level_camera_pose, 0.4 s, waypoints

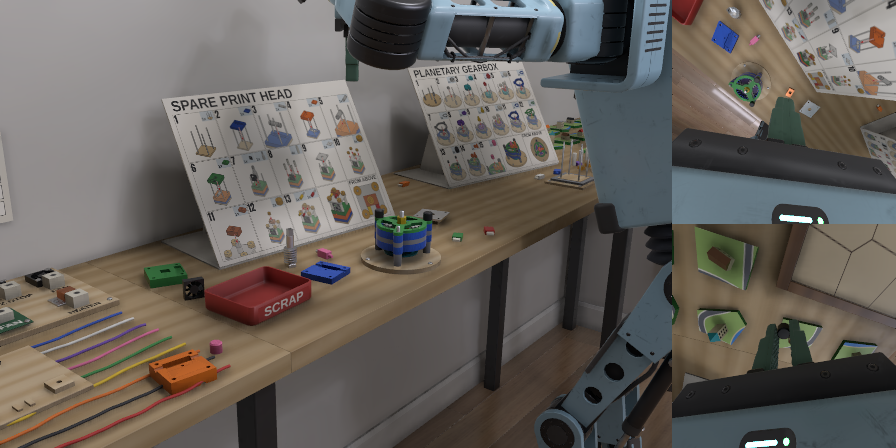R 739 359 2070, -1 100 1, 98 1 -18, 15. L 27 128 1253, 0 100 0, 12 0 99, 0. Base. Camera 429, 0 30 95, 100 0 0
R685590768499600501598501482015 L507532563500600500512500599000 B500500500

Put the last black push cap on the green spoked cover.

R671576752499600500598501482000
